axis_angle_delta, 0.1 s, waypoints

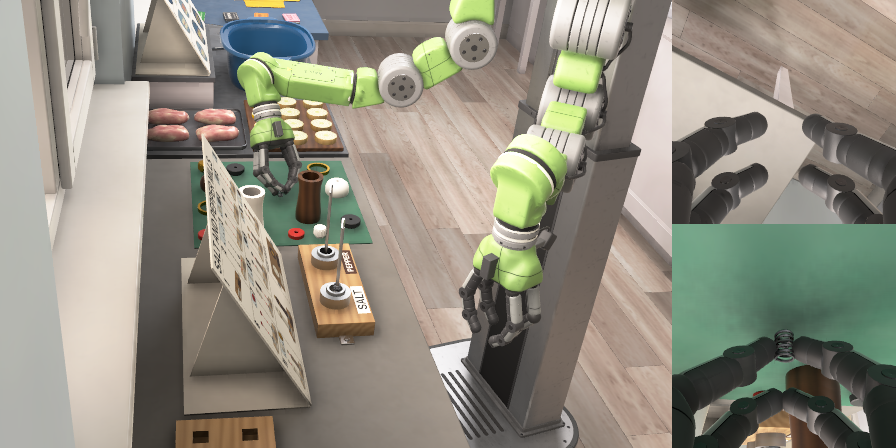R 458 -204 39, -4 60 -80, -100 -6 0, 8, tips 19 -11 146, 18 13 147, -18 5 146, -18 -7 146. L 384 501 178, -1 0 -100, -26 97 0, 21, tips 18 18 147, 18 -18 147, -18 -18 146, -18 18 147. Base. Camera 994 1253 887, -36 -78 -51, -92 37 8

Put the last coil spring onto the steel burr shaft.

right position: 0.0 0.3 2.3; rotation: 0.31 0.46 0.83 0.1; gripper: 0.0; thumb: 0.0 0.5 -0.2; index: 0.0 -0.9 -0.3; middle: 0.0 -0.8 -0.3; ring: 0.0 0.7 -0.3
left position: 0.0 0.1 -0.1; gripper: 2.2; thumb: 0.0 0.1 0.0; index: 0.0 0.0 -0.1; middle: 0.0 0.1 0.0; ring: 0.0 0.0 0.0
base: 0.0 -0.1 0.0
